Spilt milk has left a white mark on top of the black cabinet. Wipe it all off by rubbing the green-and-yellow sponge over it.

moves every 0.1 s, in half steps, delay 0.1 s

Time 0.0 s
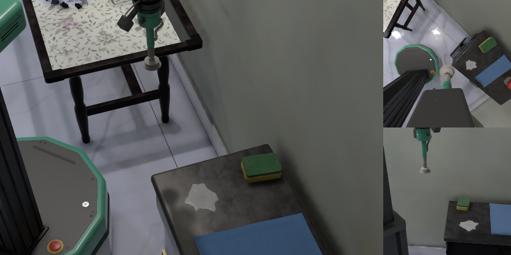C548 R478755532501600500590499456040e416637543

hold
R509502499499500498500
R525508494498500494500
R547516489498500489500
R569524482499500487500
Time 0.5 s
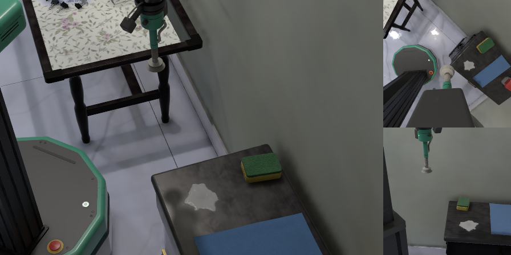C548 R481756531504600499590497456040e417637543

R585530477497500483500
R599536473496500479500
R605536472495500477500
R607536471494500475500
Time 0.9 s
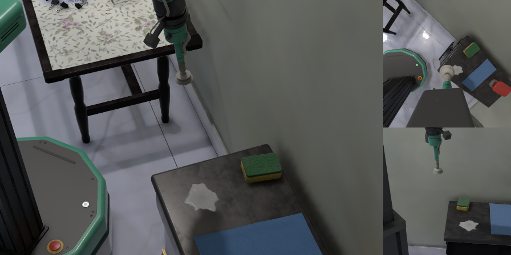C548 R500762527515599497589485457040e426645541

R608536472494500475500
R606536473494500475500
R608538472494500475500
R607536471494500475500
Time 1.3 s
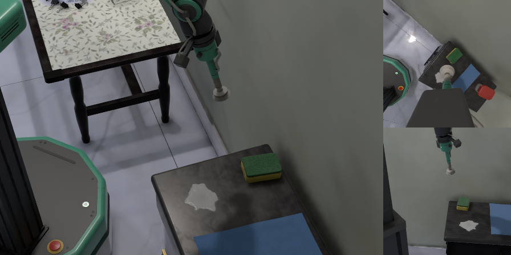C548 R522770521531595494585470457040e436658538

R597534474495500477500
R585528477496500479500
R565520483497500483500
R545514488497500488500
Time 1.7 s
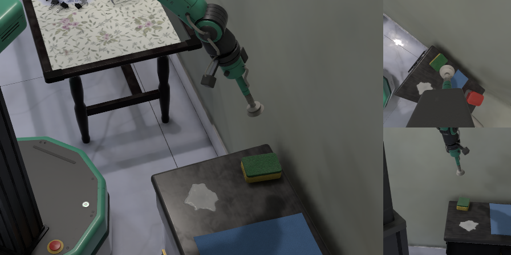C548 R541777515543590491580457458040e444674536

R526506496497500492500
R509502499
hold
hold
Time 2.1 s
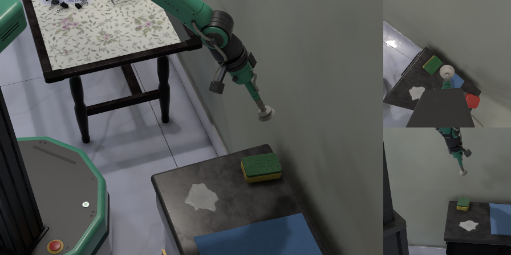C548 R546779514547588490578453459040e446680535

hold
hold
hold
hold
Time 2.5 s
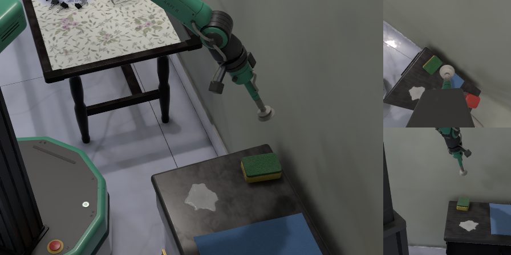C548 R546779514547588490578453459040e446680535

hold
hold
R498506501e500508500
R498520501e500522500
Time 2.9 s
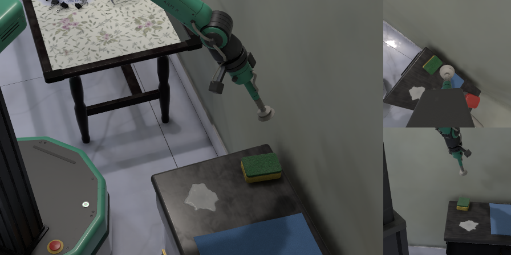C548 R546779514547588490578453459040e446680535

R498536501e501538502
R498548501e502546499
R498544501e502544499
R498538501e500540500
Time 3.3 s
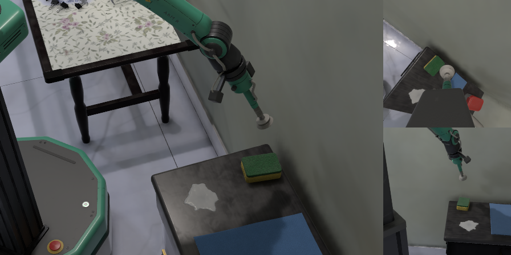C548 R546787514547588490578453459040e446687535

R500540500e500542500
R498536501e500538500
R498534501e500536500
R498532501e500536500
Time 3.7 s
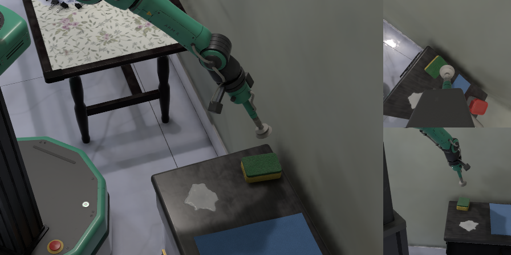C548 R546795514547587490578453459040e446695535

R498536501e500538500
R500534500e499538498
R498536501e500538500
R498534501e500536500
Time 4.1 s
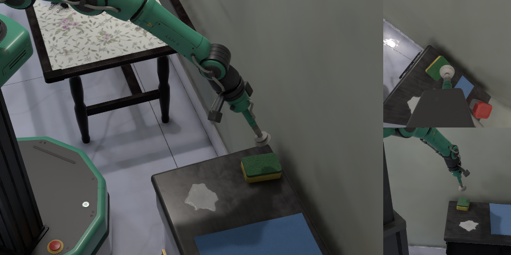C548 R546803514547588490578453459040e446703535

R498528501e500532500
R500518500e498526501
hold
R498500501
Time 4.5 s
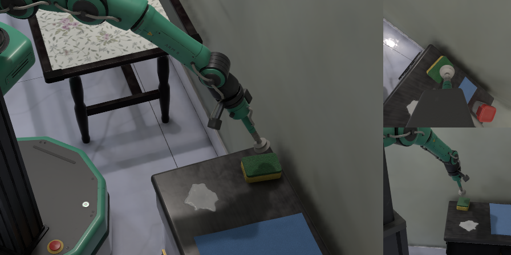C548 R546808514547587490578453459040e446709535

hold
hold
hold
R509518499
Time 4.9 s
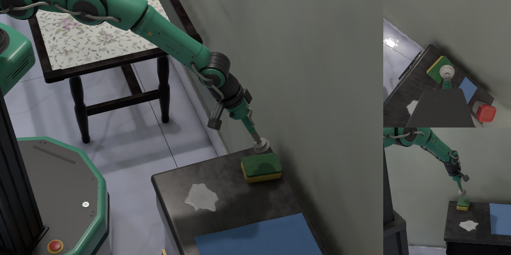C548 R546808514547588490578453459040e446709535

R518538498501500502500
R524556497
R528552496
R526550496500500500500
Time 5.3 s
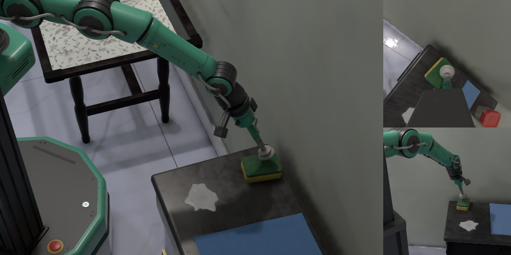C548 R550817514546588491579454459040e448719535

R520538494
R500524493501500502500
R479510492500502504500
R454504487500502507500
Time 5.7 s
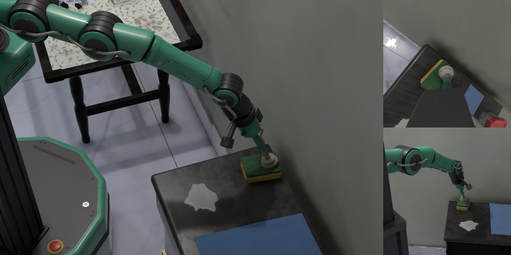C548 R553823512545589491579455458040e449735535

R436506481499500510500
R420504475501500513500
R411506471501500516500
R407504469500500514500
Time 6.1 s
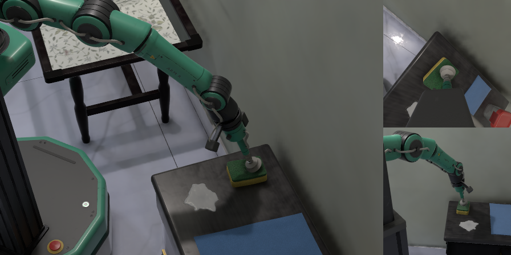C548 R539824508538592491582462458040e447722532

R405504470499500510500
R406502471499500506500
R408502470498500504500
R414502472497500502500
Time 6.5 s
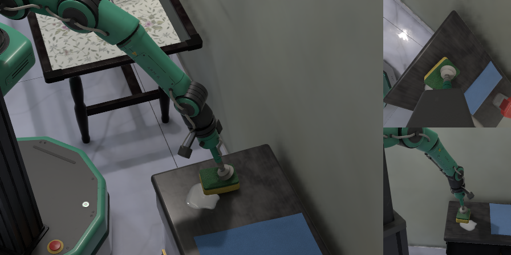C548 R521824502533594490584466458040e442709528

R422502474497502502500
R439502482497502502500
R460502485
R491502489
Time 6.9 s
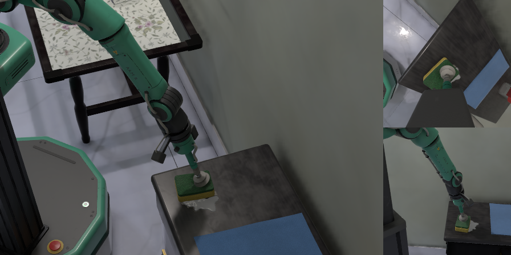C548 R507824497532594488584465458040e437700525

R522502491
R552502496
R569500497
R563498496
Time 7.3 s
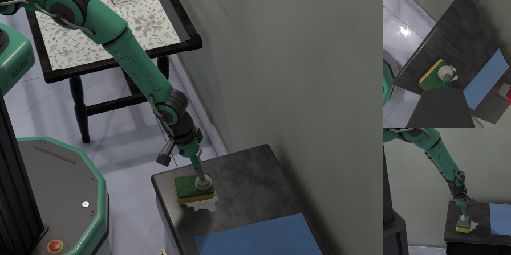C548 R512825495532594488584466458040e438703524

R542498492
R511500488
R482498483
R455498477497500499500
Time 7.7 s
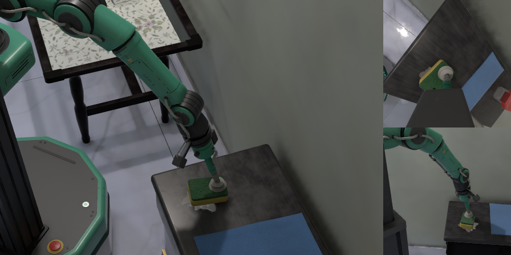C548 R519825493532594488584466458040e441709524

R439500475
R443502477498500501500
R458502479498500501500
R490504485
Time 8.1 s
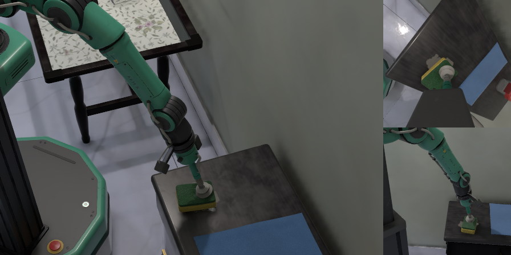C548 R509824488532594486584465459040e437704521

R521502489
R551502494
R564500497
R560500498502500499500
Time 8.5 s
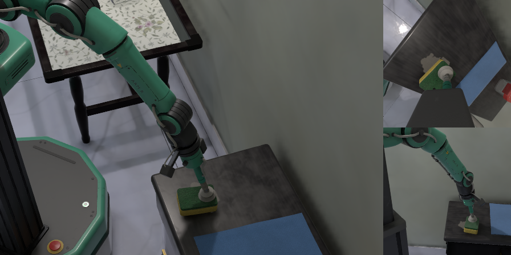C548 R514825486531594486584466459040e438707520

R547498496
R539500502
R537500510
R548500520501500497500
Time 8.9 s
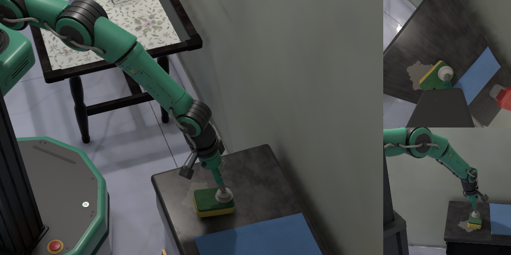C548 R524825486531594487585466458040e442715521

R562498523
R565500525501500494500
R560500524500500493500
R548498520499498491500
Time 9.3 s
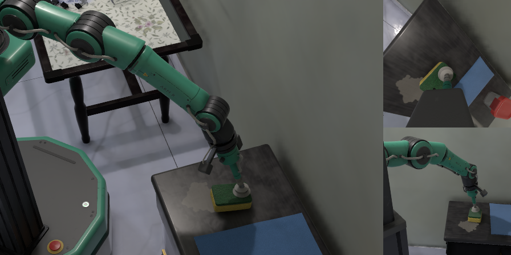C548 R536825490533594488584465458040e445726523

R535498514499500491500
R519498507
hold
hold
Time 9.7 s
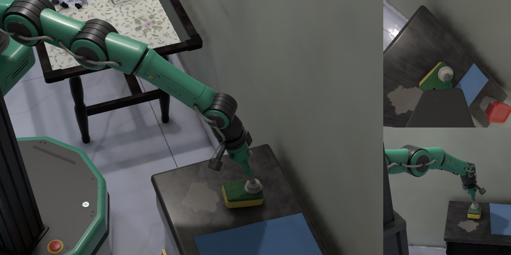C548 R542824493537592488582462458040e446733525

hold
R488478500
R478456499
R481436500
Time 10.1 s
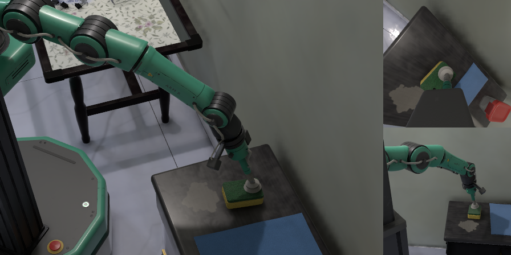C548 R541822493537592488582461458040e446730525

R485438502
R483428506
R476422510
R469424515
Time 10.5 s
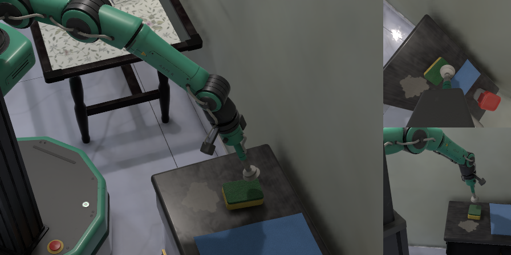C548 R537808493538592488582461458040e444713526

R467436516
R469452515
R477466512
R486482509
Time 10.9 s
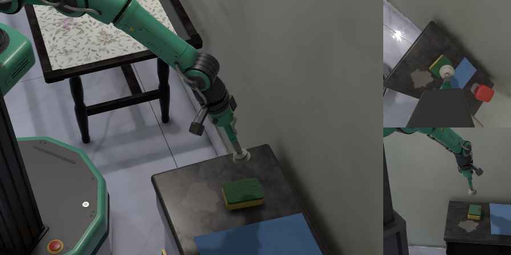C548 R531796496538592487582461458040e439698528

hold
R498498501
hold
hold
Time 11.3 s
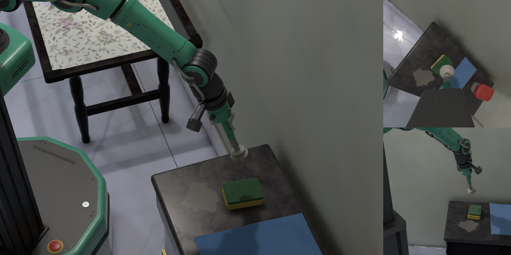C548 R530795497537592488582461458040e438695528

hold
hold
hold
hold
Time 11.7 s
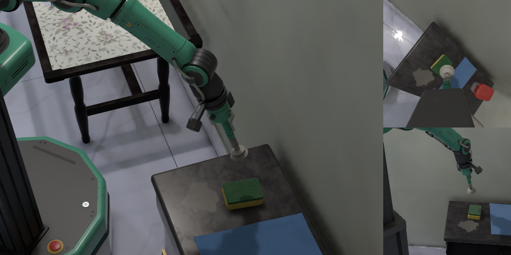C548 R530795496537592488582461458040e438695528

hold
hold
hold
hold
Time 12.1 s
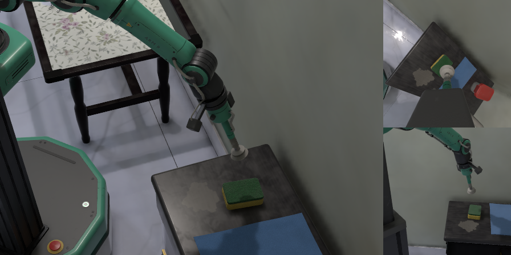C548 R530795496537592488582461458040e438695528

hold
hold
hold
hold
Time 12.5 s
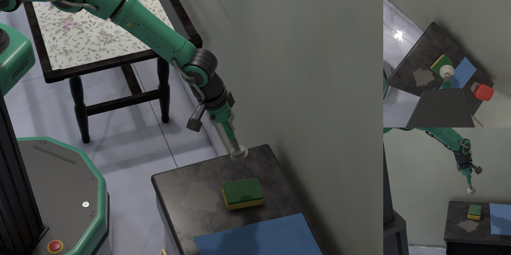C548 R530795496537592488582461458040e438695528

hold
hold
hold
hold
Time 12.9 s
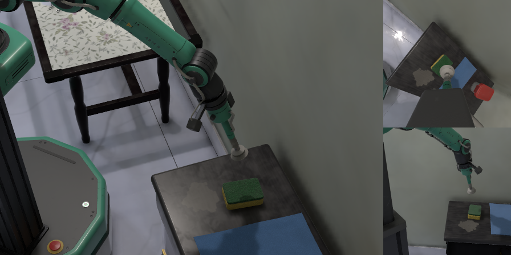C548 R530795496537592488582461458040e438695528

done
